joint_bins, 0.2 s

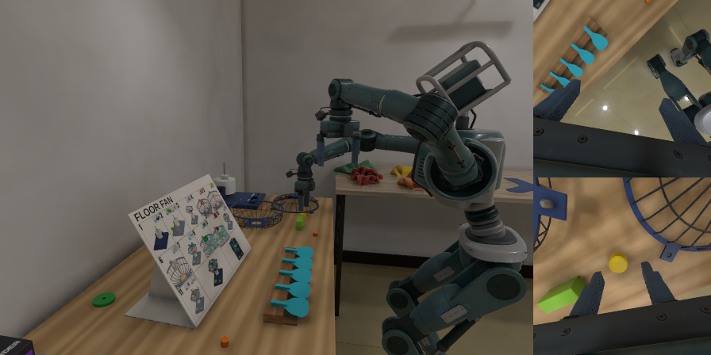R joints 95 4 -115 51 -70 75 -132, 586 -46 55, 0 0 -100, -9 -100 0, 52. L joints 150 57 -123 105 -56 101 -2, 380 291 330, 0 -1 -100, -71 -71 0, 110. Torso joints 300. Base. Camera 193 1255 507, 39 -89 -23, -92 -40 0

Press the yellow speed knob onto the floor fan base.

127 128 128 128 127 127 128 121 128 128 128 128 128 128 128 255 128 128 128 128
